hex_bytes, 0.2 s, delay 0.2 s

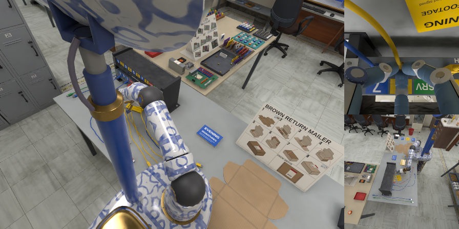R -92 859 816, 50 68 54, -41 -36 84, 3, tips 0 -13 146, 9 4 146, -6 3 146. Base. Camera 944, 6 77 64, 100 -8 0

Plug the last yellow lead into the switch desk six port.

7D882083A800800800FFF800800800800800800800800800800800800
